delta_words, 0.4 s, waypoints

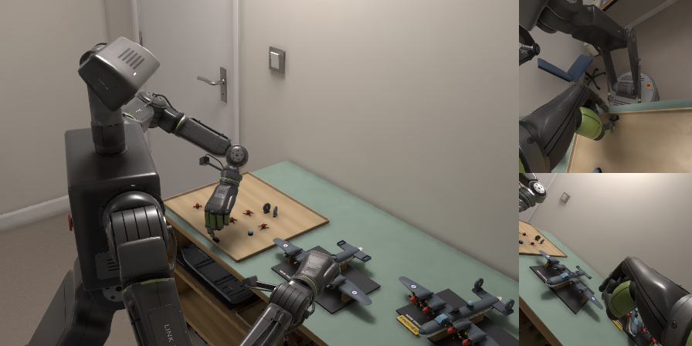R 142 810 1085, 29 76 58, 36 -65 67, 0, tips 21 44 80, 18 48 124, 6 44 74, -10 40 66, -22 38 59. L -120 924 1467, -2 100 -2, 43 2 90, 13, tips 15 -27 125, 15 -66 125, 6 -44 74, -10 -40 66, -22 -39 59. Base. Camera 969, 0 45 89, 100 -1 0

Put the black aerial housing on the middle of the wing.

R right 0 tipaway 0t500500500i499500500m500500501r500500500l500500500 L right 1 down 14 near 1 tipaway 0 close 1t500500500i500500500m500500500r500500500l500500500 B500500500
